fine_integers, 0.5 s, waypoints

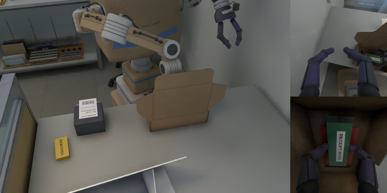R 426 -77 34, 0 0 -100, -96 27 0, 52, tips 0 -35 146, 0 34 146. L 448 200 303, 65 -1 -76, -1 -100 0, 24, tips 0 21 146, 0 -20 147. Base. Camera 1083 -511 832, -66 33 -67, 46 89 -2
42625,-7680,3439,-18990,25012,24,5217,0,-3455,14592,0,3422,14626,44838,19993,30331,29404,-220,10921,2389,0,2072,14610,0,-1977,14655,0,0,0

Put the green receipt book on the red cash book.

42425,-8205,7908,-18935,25058,16,7016,0,-4383,14615,0,4361,14655,44849,19998,30324,29418,-231,10932,2382,0,2090,14614,0,-1958,14700,2,-10,2
